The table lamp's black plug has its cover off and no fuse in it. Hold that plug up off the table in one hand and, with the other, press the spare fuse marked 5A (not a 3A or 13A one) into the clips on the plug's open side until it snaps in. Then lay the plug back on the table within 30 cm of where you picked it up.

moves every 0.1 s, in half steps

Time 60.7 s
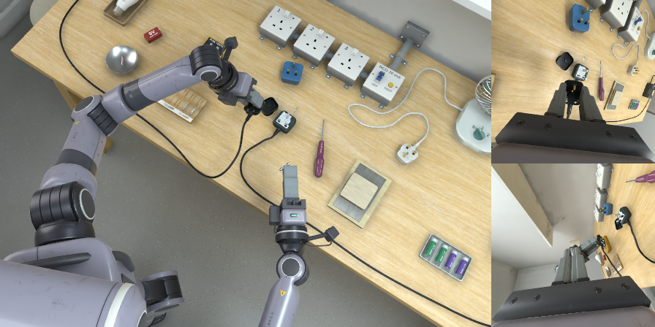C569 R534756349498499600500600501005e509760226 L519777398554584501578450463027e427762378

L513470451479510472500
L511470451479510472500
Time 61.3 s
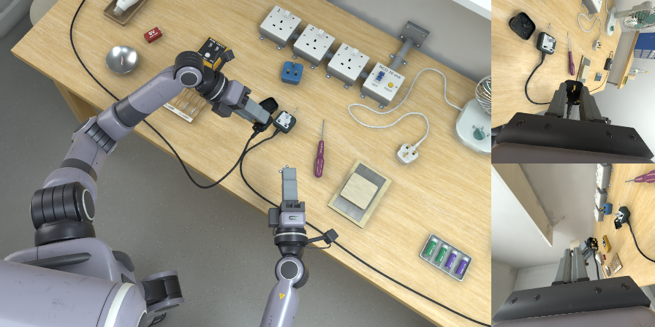C569 R533756347498499600500600501005e510760224 L522767381576560476553421469027e425773370

R489498468 L511466451479510472500
R489498463498500499500 L511466451479510472500
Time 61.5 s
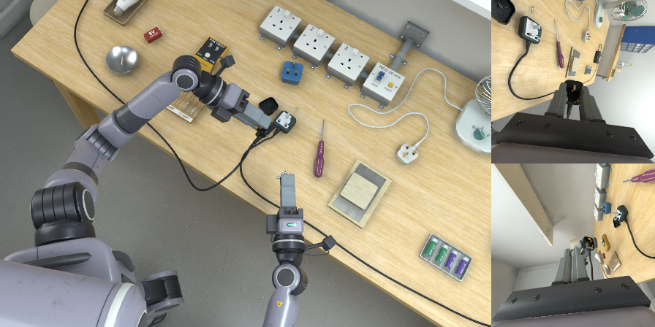C569 R532756343499500600500600500005e512760219 L523763375581549468543413474027e426777367

R488498465 L509466450479510472500
R491498473 L508466452479510470500e517536457
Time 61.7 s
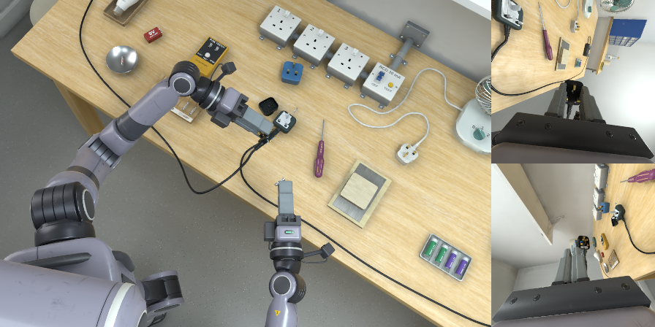C569 R531756339499500600500600500005e515759214 L524759370584538461532407480027e427780363

R494500483 L508466452479510470500
L510466452479510472500
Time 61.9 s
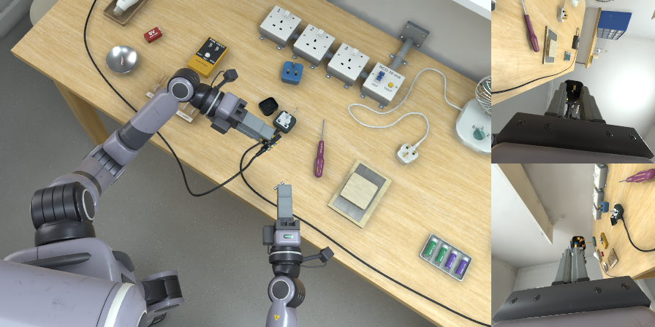C569 R530756337499500600500600500005e516759212 L525756365586525456521403486028e429784358

R498500499 L513470451480510475500
L519480452484508476500
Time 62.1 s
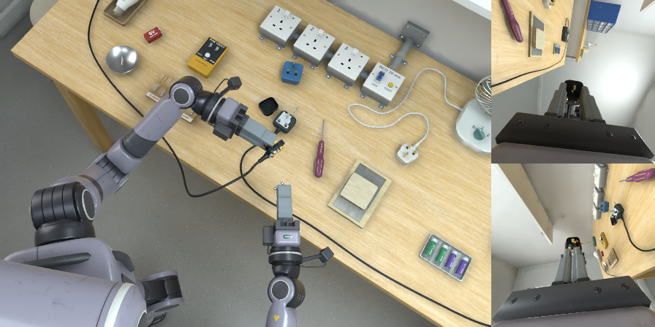C569 R530756337499500600500600500005e516759211 L527752359586513451511401493028e431787353

L524488456487508480500
L520492467491506486500
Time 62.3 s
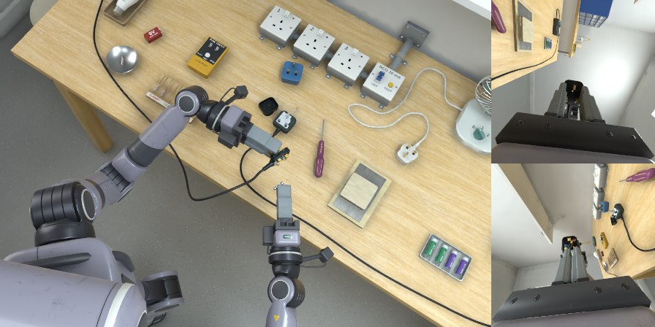C569 R530756338499500600500600500005e516759212 L530751355585505448503400497028e433790349

L513496477492502493500
L507500488
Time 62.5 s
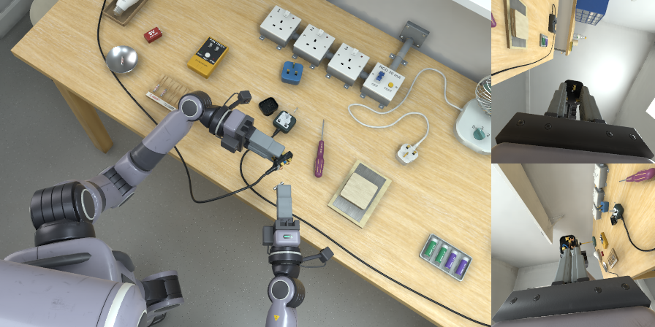C569 R530756338499500600500600500005e516759212 L531751353585501448501400499028e435791347

hold
hold
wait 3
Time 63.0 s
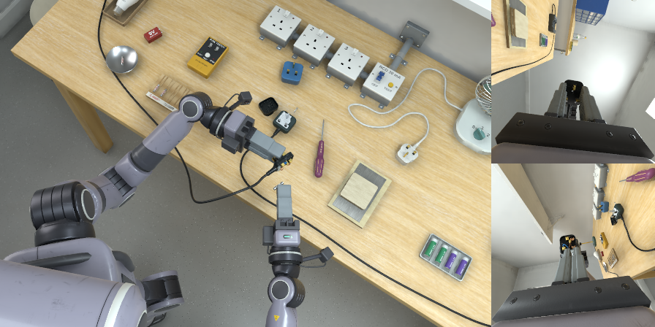C569 R530756338499500600500600500005e516759212 L531751353585502448501400499028e435791346

R503500503
R509500510
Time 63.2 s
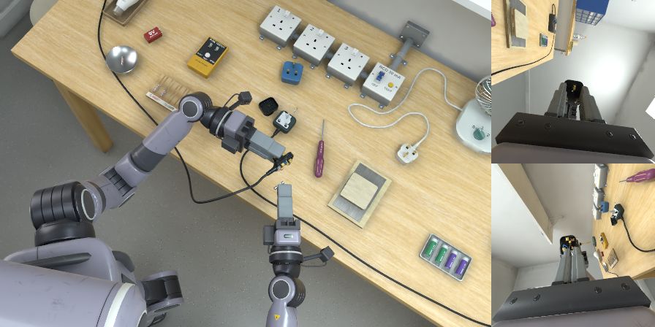C569 R531756338498500600500600500005e516759212 L531751353585502448501400499028e435791346

R516500519501498503500
R521500523
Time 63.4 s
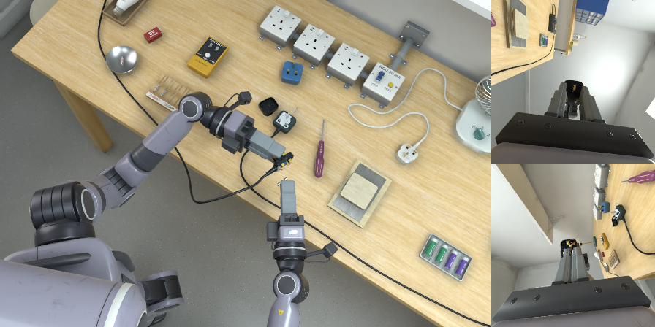C569 R533756341497500600499600500005e514760215 L531751353585502448502400499028e435791346

R522502526501498503500
R521502528
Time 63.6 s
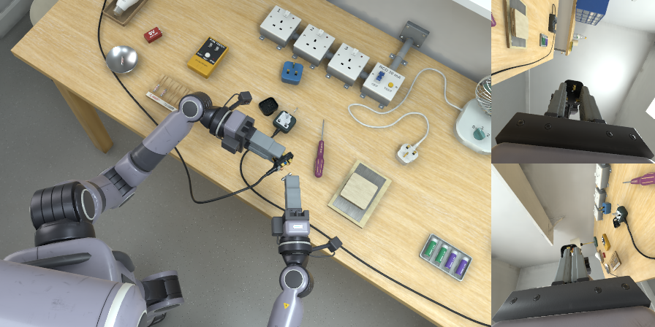C569 R535756344497499600498600501005e512761220 L531751353585502448502400499028e435791346

R510502523
R500500515499500502500
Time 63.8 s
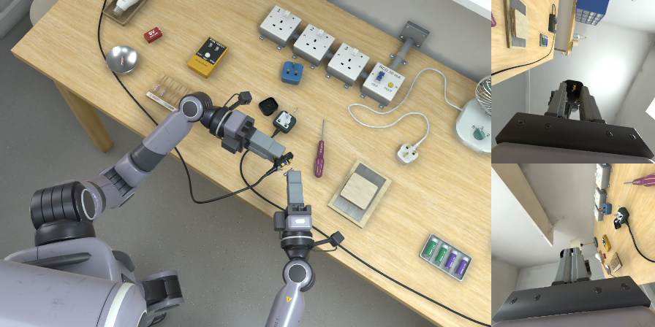C569 R536756346496499600498600501005e510760224 L531751353585502448502400499028e435791346

R498500510
R497500507
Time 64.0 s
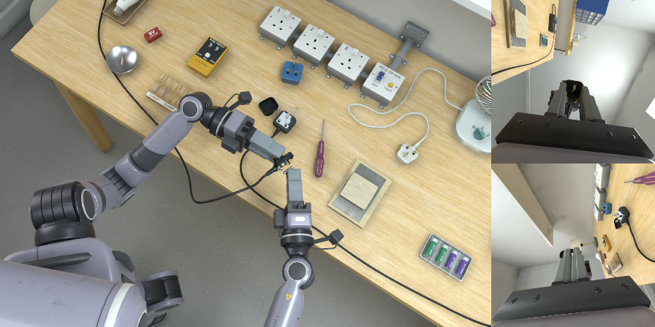C569 R536756347496499600498600501005e510760225 L531751353585502448502400499028e435791346

hold
hold
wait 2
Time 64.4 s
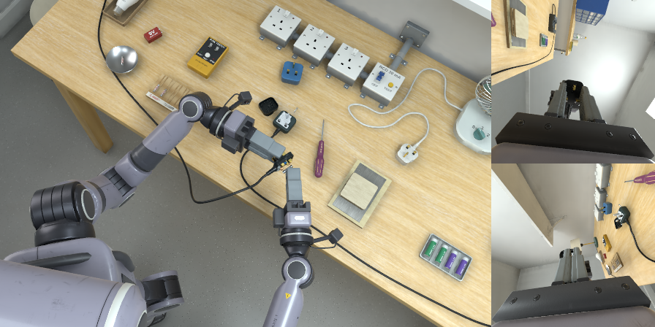C569 R535756347496499600498600501005e510759225 L531751353585502448501400499028e435791346

Re509492495
Re514484493
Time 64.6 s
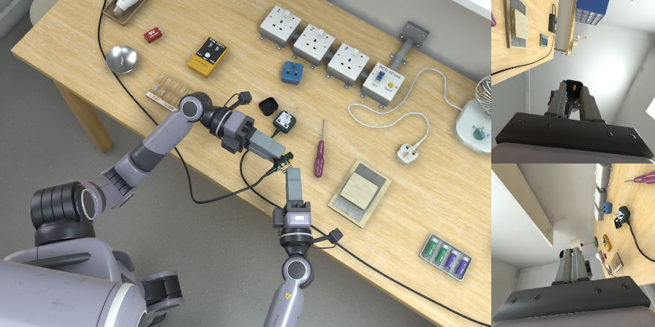C569 R535756347496499600497600501005e510759225 L531751353585502448501400499028e435791346

Re514482493
Re513482494
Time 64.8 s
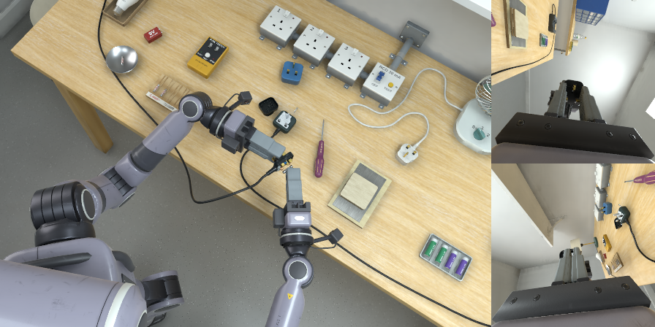C569 R535756347496499600498600501005e512757224 L531751353585502448501400499028e435791346

Re510484495
hold
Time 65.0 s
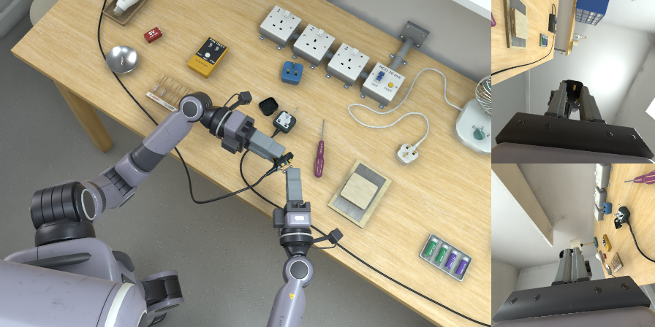C569 R535756347496499600498600501005e513755224 L531751353585502448501400499028e435791346

R499502502
R499502504
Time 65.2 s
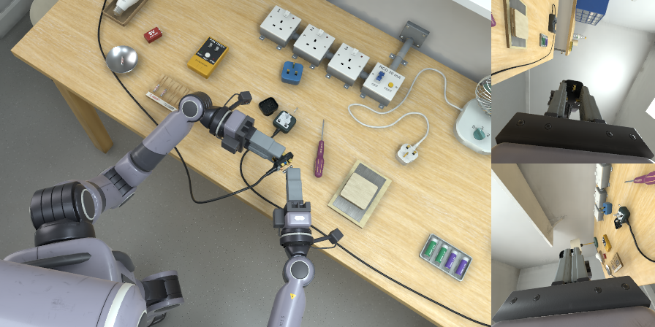C569 R535756347496499600498600501005e513755224 L531751353585502448501400499028e435791346

R496500505
R493500506
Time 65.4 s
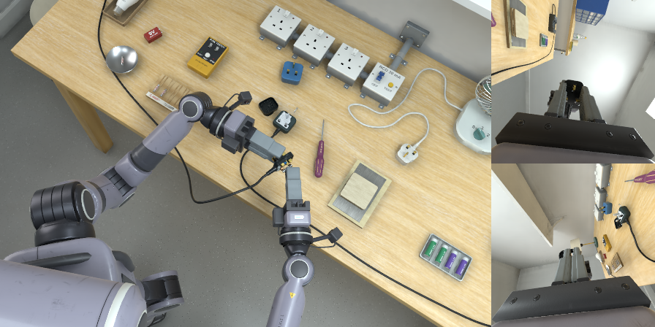C569 R535756348496499600498600501005e513755224 L531751353585502448501400499028e435791346

R493500508
R493500508
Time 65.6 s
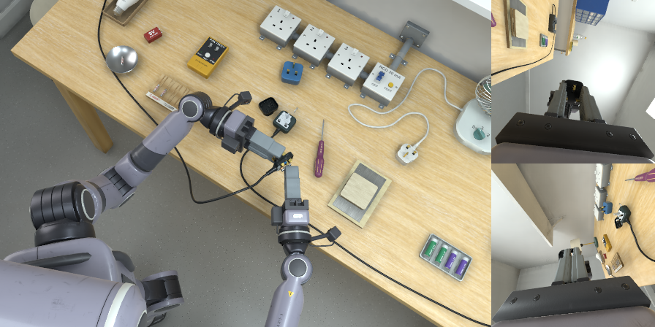C569 R534756348497499600498600501005e513755225 L531751353585502448502400499028e435791346

R493498508
R490498509
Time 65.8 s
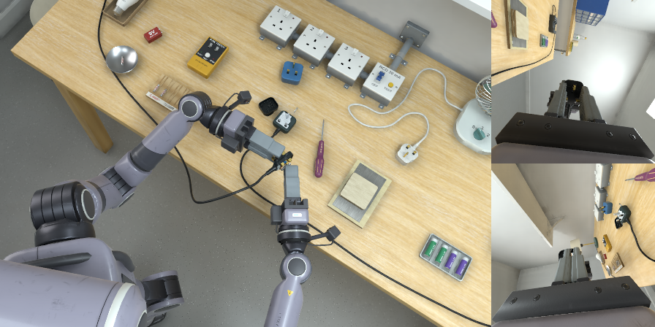C569 R534756349497499600497600501005e512755225 L531751353585502448502400499028e434791347

R487498510
R487498510
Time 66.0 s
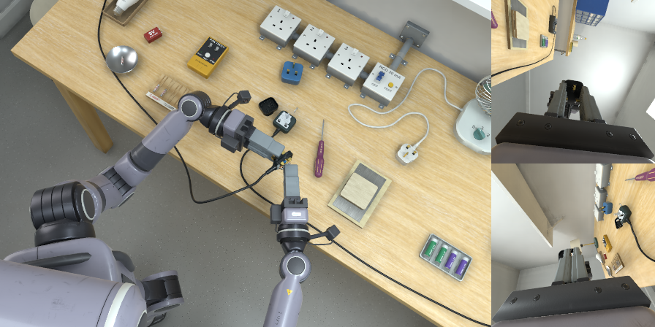C569 R534756349497499600497600501005e512755226 L530751353586502448502400499028e434791347

R487498510
hold
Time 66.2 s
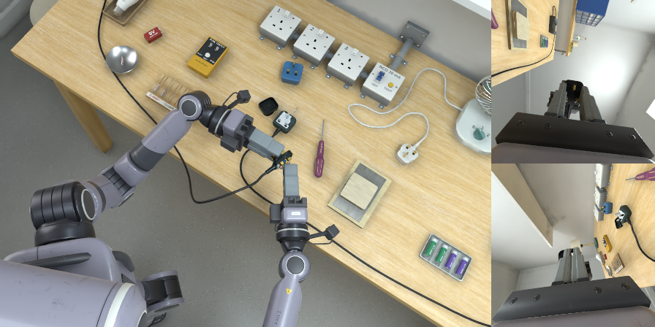C569 R534756350497499600497600500005e512755226 L530751354586502448502400499028e434791347

hold
R493498502
